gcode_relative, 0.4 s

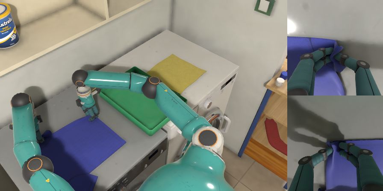R 638 -98 16, -1 1 -100, -100 -2 1, 16, tips 0 -15 142, 12 18 144, -12 18 144. L 699 135 14, 1 0 -100, 90 -43 1, 0, tips 0 6 137, 12 -10 142, -12 -10 141. Base. Camera -121 309 1003, 48 -49 -72, -72 -69 -1

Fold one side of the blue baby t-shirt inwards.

T1 G91 G1 X-2.4 Y-0.4 Z-0.9 A0.0 B0.0 C0.0 S0.0
T1 M100 (thumb) 0.0 5.3 -0.3
T1 M100 (index) 0.0 -5.8 -0.6
T1 M100 (middle) 0.0 -6.1 -0.6
T2 G91 G1 X-4.3 Y1.4 Z-2.7 A0.0 B0.0 C0.0 S1.4
T2 M100 (thumb) 0.0 9.6 7.6
T2 M100 (index) 0.0 -6.4 4.8
T2 M100 (middle) 0.0 -6.5 5.4
